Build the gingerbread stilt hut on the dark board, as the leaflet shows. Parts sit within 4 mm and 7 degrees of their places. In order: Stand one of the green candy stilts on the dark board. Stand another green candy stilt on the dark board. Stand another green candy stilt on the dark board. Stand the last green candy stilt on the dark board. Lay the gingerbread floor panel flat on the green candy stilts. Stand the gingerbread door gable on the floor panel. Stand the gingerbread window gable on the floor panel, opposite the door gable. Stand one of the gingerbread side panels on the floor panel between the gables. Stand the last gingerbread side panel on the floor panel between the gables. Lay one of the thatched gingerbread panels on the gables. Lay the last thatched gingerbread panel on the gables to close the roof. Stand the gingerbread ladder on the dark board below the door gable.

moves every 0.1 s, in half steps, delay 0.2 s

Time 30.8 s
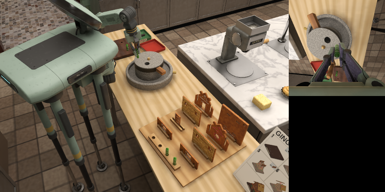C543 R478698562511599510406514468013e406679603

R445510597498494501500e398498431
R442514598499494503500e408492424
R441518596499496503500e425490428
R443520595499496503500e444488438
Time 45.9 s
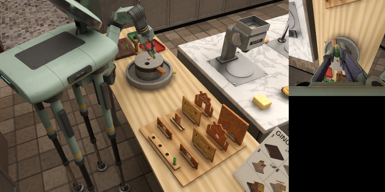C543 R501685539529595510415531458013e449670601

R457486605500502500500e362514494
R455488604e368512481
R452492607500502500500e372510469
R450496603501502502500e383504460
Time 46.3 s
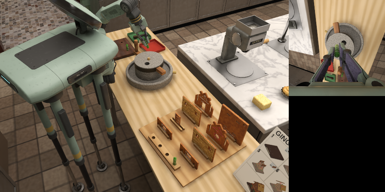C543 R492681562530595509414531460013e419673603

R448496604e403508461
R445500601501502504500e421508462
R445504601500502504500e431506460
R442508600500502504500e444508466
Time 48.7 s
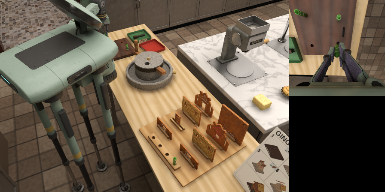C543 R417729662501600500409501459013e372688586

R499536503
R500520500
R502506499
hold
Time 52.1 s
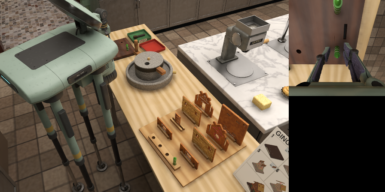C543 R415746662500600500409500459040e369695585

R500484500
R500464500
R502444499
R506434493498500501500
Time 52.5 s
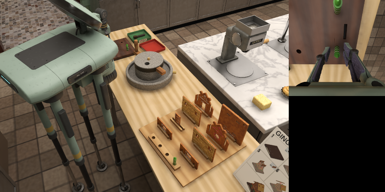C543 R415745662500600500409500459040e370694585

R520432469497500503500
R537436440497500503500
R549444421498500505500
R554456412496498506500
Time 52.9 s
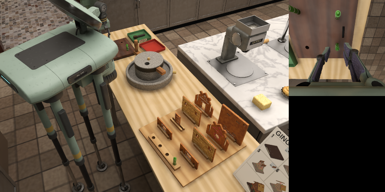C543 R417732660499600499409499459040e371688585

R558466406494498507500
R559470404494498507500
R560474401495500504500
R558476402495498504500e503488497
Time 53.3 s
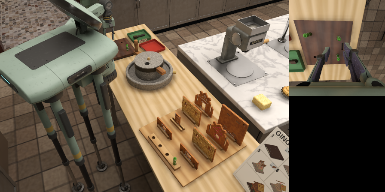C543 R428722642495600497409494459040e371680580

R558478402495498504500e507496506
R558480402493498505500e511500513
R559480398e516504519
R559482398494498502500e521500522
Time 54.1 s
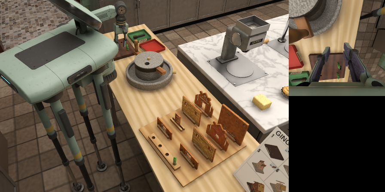C543 R452713602489599493411486457040e375675582

R556488396494498502500e558490539
R555488395494498502500e565482535
R555490395e571482534
R554490395496498501500e577480532
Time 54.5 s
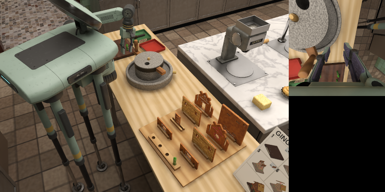C543 R464710581486599490412483456040e385674590

R553490393494498502500e590480531
R553490393e604492536
R551492394496498500500e621506541
R551494394e637512537
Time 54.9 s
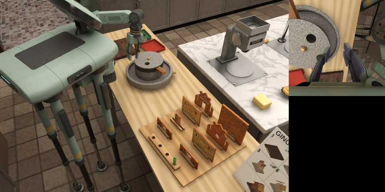C543 R475708559484598489412481456040e402669596

R551494394496498500500e645512525
R550494392e652512509
R549494390497496499500e659514496
R546496392e655516480
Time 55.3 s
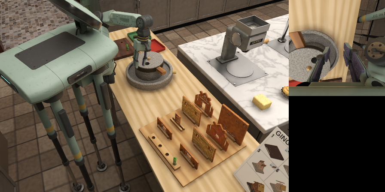C543 R487706535484598487413480455040e438669603

R545496390497498499500e649508463
R545500390497498499500e639510450
R543498391e634514437
R542500389499498498500e629516424
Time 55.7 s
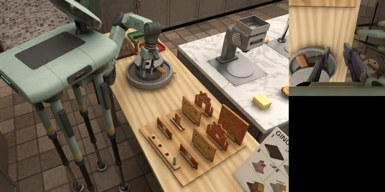C543 R495705515484598487413480454040e462671598

R542502389499498496500e615510414
R541502390499498496500e604514410
R538504388500498496500e587502404
R538506388e576502397
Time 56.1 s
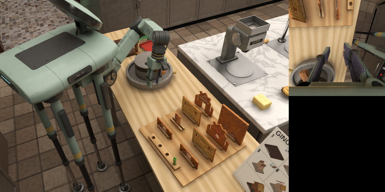C543 R504705493485598487414480453040e488673583

R535506387500498496500e568506394
R534508388500498496500e554500395
R534510388502498495500e547504389
R533512386502498495500e545514384
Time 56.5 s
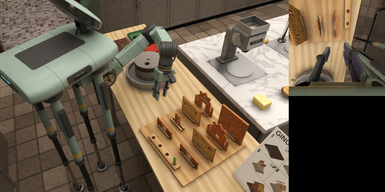C543 R512706470487598488414483452040e505674562

R530514385502498495500e534510384
R527518388503498492500e516498388
R524520385503498492500
R520524387503498492500
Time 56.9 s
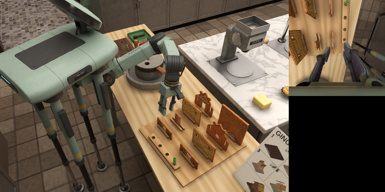C543 R519709443490599491414486450040e515674532

R520530391505498491500
R516536393507498491500
R512544399507498491500
R508552411505498491500
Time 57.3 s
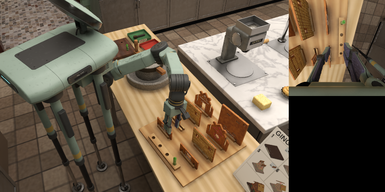C543 R522713423494600495414492449040e514675513

R505556436503500492500
R504556460502500495500
R503546481
R502536493
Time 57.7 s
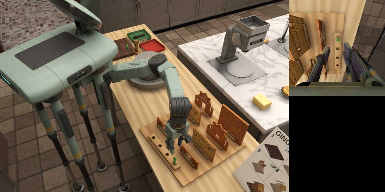C543 R524723405498600500414499448040e511679493

R502520499
hold
R500500500
hold
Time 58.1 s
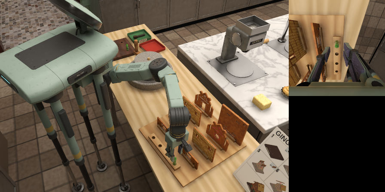C543 R524730403500600500415500448040e512682491

R500502500
R500516500
R500534500
R500548500
R500554500
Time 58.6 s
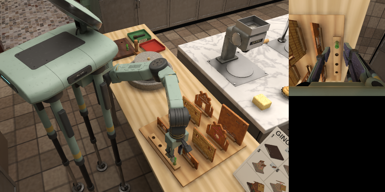C543 R524733403500600500415500448040e512683491

R500548500
R500536500
R500518500
hold
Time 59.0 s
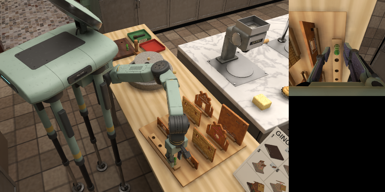C543 R524743403500600500415500448040e514688492

hold
R500498500500500500467
hold
R500500500
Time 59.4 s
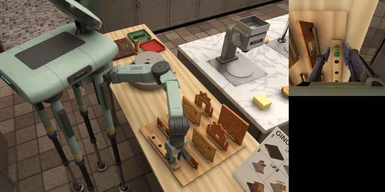C543 R524744403500600500415500448040e514688492

hold
hold
hold
hold
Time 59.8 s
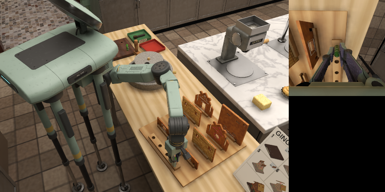C543 R524744403500600500415500448014e514688492

hold
hold
hold
R500484500
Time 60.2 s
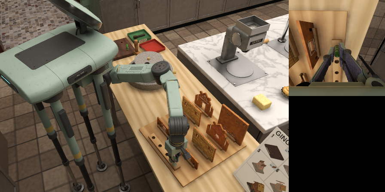C543 R524744403500600500415500448013e514688492

R501464502
R502446510499500498500
R506436521501500497500
R510434548502502495500
R513434572502504495500
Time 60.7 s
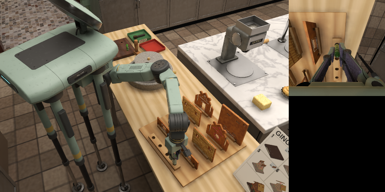C543 R524738403500600500415500448013e513685493

R514442591503504492500
R515446599503504492500
R513452604506506493500
R510456608506506493500e503488591
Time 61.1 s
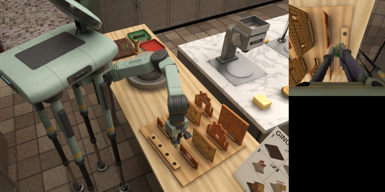C543 R527723419506600501413506450013e514674510

R507460607504504494500e506506592
R508462613504504494500e499502597
R505464612505504496500
R501464613505504496500
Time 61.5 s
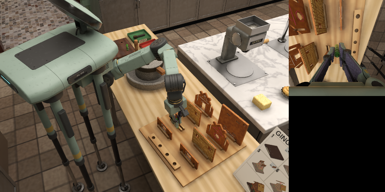C543 R528715439511599503412511453013e514673525

R500468610503504497500
R500470614502504495500
R496472615502504495500
R492474612503504497500e454496595
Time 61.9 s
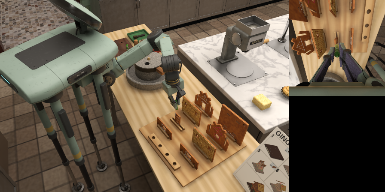C543 R529707462515599504411515456013e510671546

R491474613504504499500
R491476613504502499500
R489478616501502497500
R487478615501504497500e437518585
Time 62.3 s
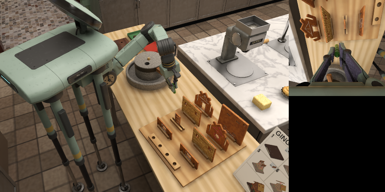C543 R527702486518598505411519459013e501671567

R483478616e415502585
R482480612502502499500e403492577
R482482612502502499500e391490573
R480486613502502499500e398504563
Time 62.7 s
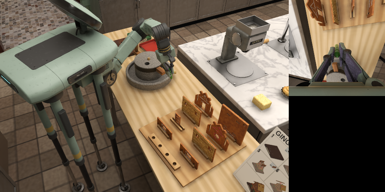C543 R524697510521598505410521461013e486674585

R477486612502502499500e395506556
R475486613502502499500e387502546
R473488612502502499500e385502536
R471490608500502500500e388504527
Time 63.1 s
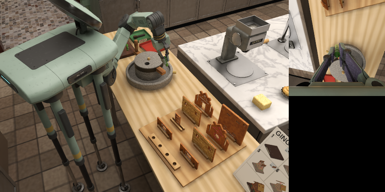C543 R520694533522597505410522463013e464674599

R469490609501502502500e389502518
R468492609e394502509
R465494613501502502500e396500502
R462496612e409506499
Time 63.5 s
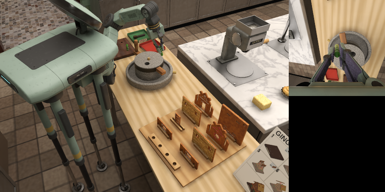C543 R514691556522597505409522464013e440675605

R461496610501500502500e415504492
R459498609501500504500e427504490
R457500609e430498485
R456502607e440506489
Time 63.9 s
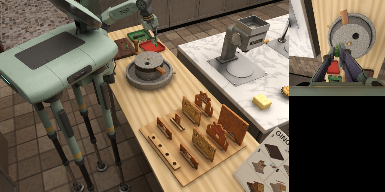C543 R506690579521598504409521465013e420676605

R455506604501500504500e447502486
R453508604e455498483
R449510606500500504500e463504489
R448512604500500504500e470500488
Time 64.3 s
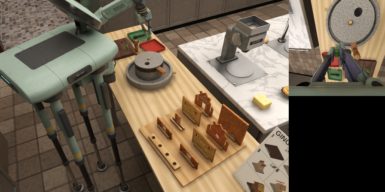C543 R496691602519598504408519466013e407677603

R448516602500500506500e473492485
R445516601502498506500e479498491
R444518597502498506500
R443524595500498506500
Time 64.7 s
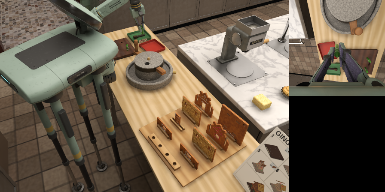C543 R485693624516599503407516466013e400677600

R444530593498498507500
R441534592498498507500e496494495
R438538589501498508500e495492493
R435542588501496508500e501504502
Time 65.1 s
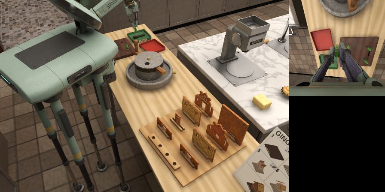C543 R473698644512599502407512464013e398680600

R440550582500496506500
R439558580498496507500
R442568572499498509500
R446574564501498508500
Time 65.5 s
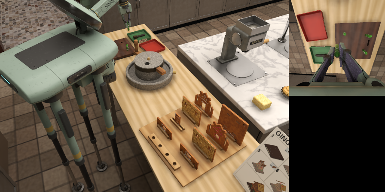C543 R459707662507600501408507462013e398681601

R454584552500498506500
R465582537500496504500
R477578524
R488568513
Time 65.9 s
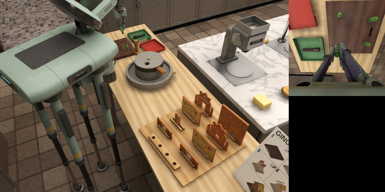C543 R447722675502600500408502461013e399688603

R495550504501500502500
R501536502
R502518499
R502508499
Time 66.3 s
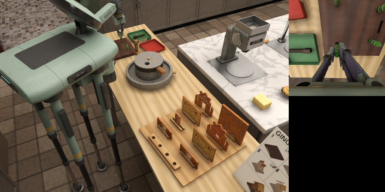C543 R443736679500600500409500459013e396695604

hold
hold
R500502500
R501504502
R501506502
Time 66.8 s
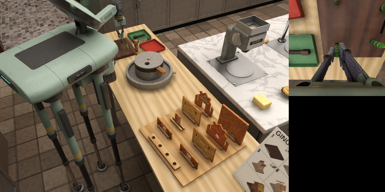C543 R444739679500600500409500459013e396696604

R500506500
R500508500
R500508500502500499500
R500508500
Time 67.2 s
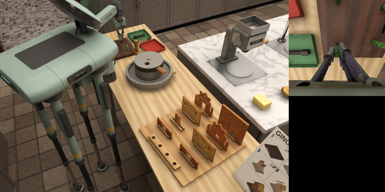C543 R444740679500600500409500459013e396696604

R500508500
R500510500
R500514500
R500518500
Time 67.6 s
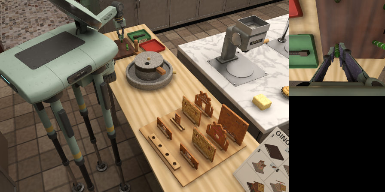C543 R444742679500600501409501459013e395697604

R500518500
R500512500
R500510500
hold
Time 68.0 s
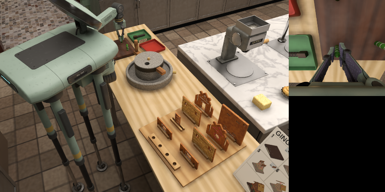C543 R444744679500600500409500459013e395699604

hold
hold
R500500500500500500527
hold
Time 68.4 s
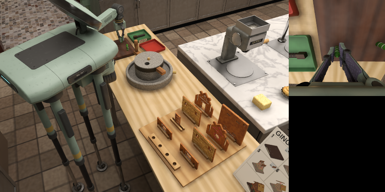C543 R444746679500600501409501459013e394699604

hold
hold
hold
hold
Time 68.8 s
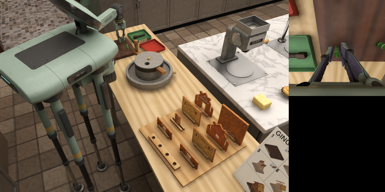C543 R444746679500600501409501459027e394699604

hold
hold
R500484500
R500466500
R504446499
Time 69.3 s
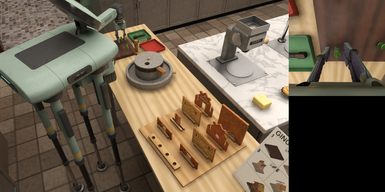C543 R444746679500600501409501459040e394699604

R512436493
R537436473498498501500
R561442453497496499500
R576450436497496497500e512456493
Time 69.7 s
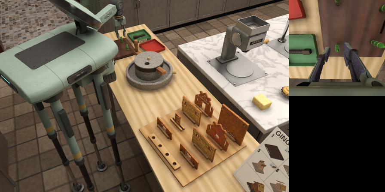C543 R445736678500600501409501459040e396694604

R579458428495496498500e511454489
R580462424492496497500
R581466421492498497500
R576470419491498495500
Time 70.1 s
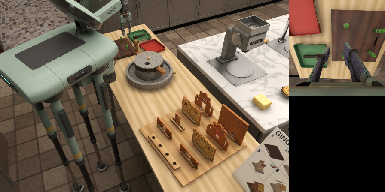C543 R459725667501600499410501457040e399686603

R576472414491496495500
R573472413491496495500
R573472413491498495500
R571474412490498495500
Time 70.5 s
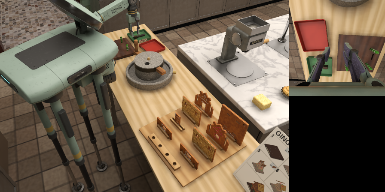C543 R475718650504600494411501455040e402682603

R569476408490498495500
R568478409490498495500
R567478407490498495500
R566478405489498494500
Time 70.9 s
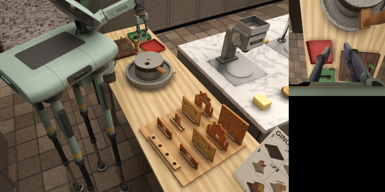C543 R492712629508599487412501453040e408678603

R563480404489498494500
R563480404489498494500
R563482404489498494500
R561484403489498494500
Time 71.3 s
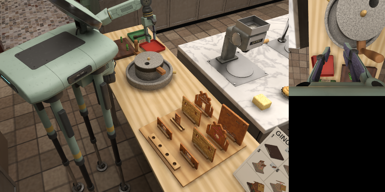C543 R504708611511598481412501452040e413677604

R560484401487498494500e546502508
R559486399487500494500e554510511
R560488401489500494500e560526517
R558488400489500494500e561522513
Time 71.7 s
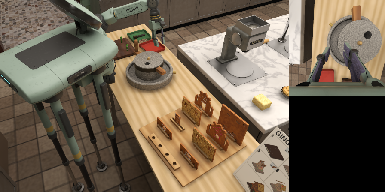C543 R517705591515595474413500450040e422675605

R558488400488498492500
R557490398489498494500e563510501
R555492399489500494500e572520502
R558494396486500492500
